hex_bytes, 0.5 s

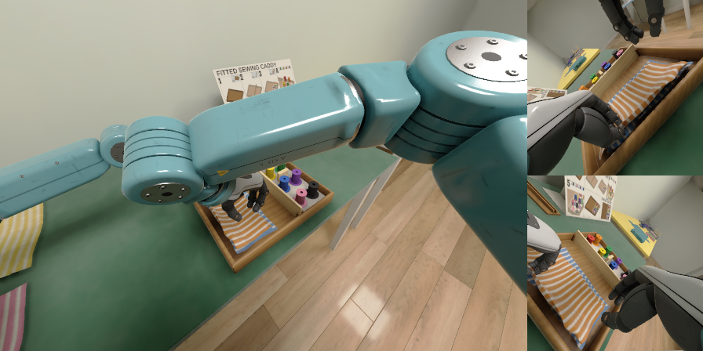R -39 302 227, 0 100 0, 67 0 74, 24, tips 15 27 124, 21 67 126, 4 67 125. L -168 375 326, 0 100 0, -86 0 -52, 0, tips 18 -45 122, 21 -59 126, 4 -58 126. Base. Head 0 42. Camera 1198, 0 67 74, 100 0 0

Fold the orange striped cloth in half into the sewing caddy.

800800800800800800BF98008008008008008008008008007F87E07B8800800800BCC7EA89C8138017B97FF8007B57FE800800800800800
